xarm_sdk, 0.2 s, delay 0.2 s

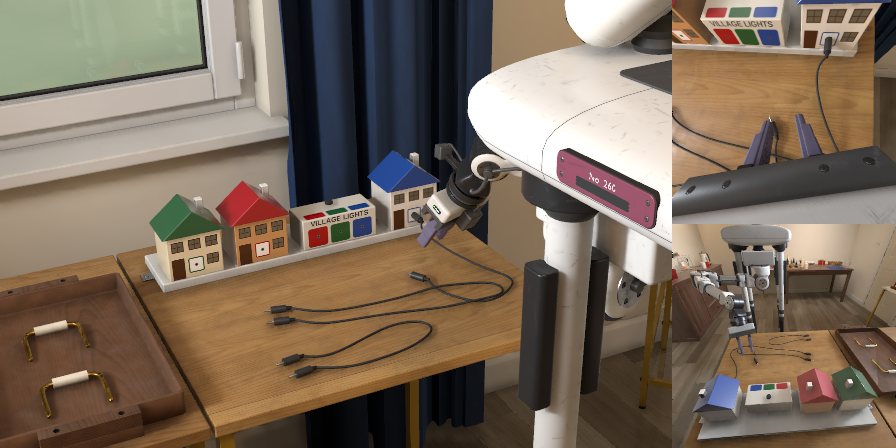R 752 -64 81, 55 17 -82, 30 -95 1, 31. Base. Camera -672 776 878, 82 -38 -42, -44 -90 -4
arm.set_servo_cartesian([752.0, -64.0, 80.8, 179.6, -35.0, 17.6])
arm.set_gripper_position(243)
base.move(0.0, 0.0, 0.0)

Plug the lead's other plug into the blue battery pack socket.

arm.set_servo_cartesian([719.6, -43.0, 39.9, 180.2, -34.9, 25.3])
base.move(0.3, 0.0, 0.0)
